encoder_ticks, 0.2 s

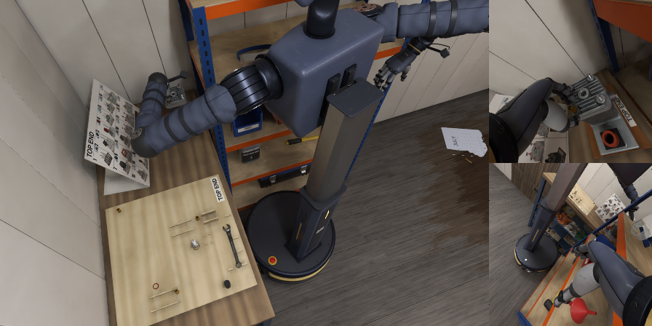R joints 72 143 -118 115 123 -70 -132, 17 -466 242, 0 0 -100, 13 99 0, 96, tips 15 -12 123, 21 106 124, 4 106 125, -13 107 122, -28 104 102. L joints 38 55 -55 97 43 -46 33, 579 286 188, 6 -5 -100, -98 18 -6, 29, tips 15 -25 124, 24 -68 125, 6 -69 126, -10 -41 66, -21 -39 59. Torso joints 930. Base. Camera -428 561 1135, 46 -30 -83, -59 -81 -4
2867,3676,708,3362,3453,1253,548,96,15,-12,123,21,106,124,4,106,125,-13,107,122,-28,104,102,2484,2676,1427,3147,2542,1522,2421,29,15,-25,124,24,-68,125,6,-69,126,-10,-41,66,-21,-39,59,930,0,0,2048

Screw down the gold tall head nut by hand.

2868,3675,708,3361,3453,1254,548,96,15,-12,123,21,106,124,4,106,125,-13,107,122,-28,104,102,2431,2598,1503,3184,2324,1312,2727,29,15,-25,124,24,-69,125,6,-69,126,-10,-41,66,-21,-39,59,931,0,0,2048
